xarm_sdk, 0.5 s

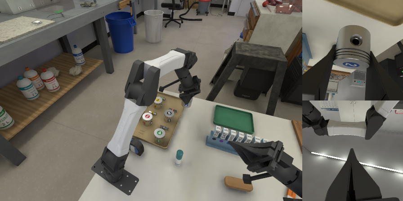R 274 -43 209, 18 96 22, -97 21 -10, 0. L 518 186 100, 14 -48 -86, 96 28 1, 51. Camera -89 42 651, 63 37 -68, 51 -86 0
right.set_servo_cartesian([273.9, -43.2, 208.5, -25.3, 76.0, 53.5])
right.set_gripper_position(0)
left.set_servo_cartesian([518.1, 186.1, 99.6, 179.7, 30.3, 105.9])
left.set_gripper_position(581)

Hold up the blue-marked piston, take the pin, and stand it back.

right.set_servo_cartesian([273.8, -43.1, 208.5, -25.6, 75.9, 53.1])
left.set_servo_cartesian([547.1, 247.2, 59.7, 181.0, 30.1, 112.8])
left.set_gripper_position(467)
